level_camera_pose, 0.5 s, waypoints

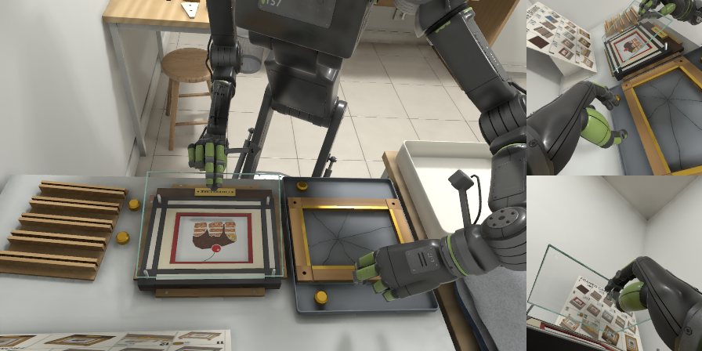R -49 544 454, 5 4 -100, -5 -100 -5, 0, tips 15 42 123, 24 52 126, 6 53 125, -10 43 56, -22 42 51. L 251 559 285, -2 98 20, 99 -1 14, 46, tips 15 -16 125, 24 -77 126, 6 -77 125, -10 -40 66, -21 -39 59. Base. Camera 1452, 7 75 66, 100 -9 0
R488636364505504400495400495000t500500500i500500500m500500500r500500500l500500500 L563640321498598520599499514046t500500500i500500500m500500500r500500500l500500500 B500500500

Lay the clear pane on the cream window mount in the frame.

R488638364505504400495400496000t511549461i490468480m497471478
